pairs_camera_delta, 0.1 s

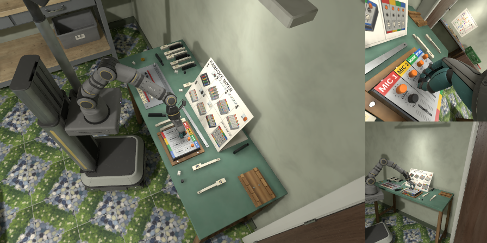R -10 65 1339, -1 51 86, 42 78 -46, 10, tips 12 28 105, 20 50 105, 5 50 106. Base. Camera 1247, 1 -51 -86

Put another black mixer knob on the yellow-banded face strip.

position x=+0 y=+1 z=+1 grip=+3 thumb thumb_x=+0 thumb_y=-2 thumb_z=+0 index index_x=+0 index_y=+3 index_z=+0 middle middle_x=+0 middle_y=+3 middle_z=+0
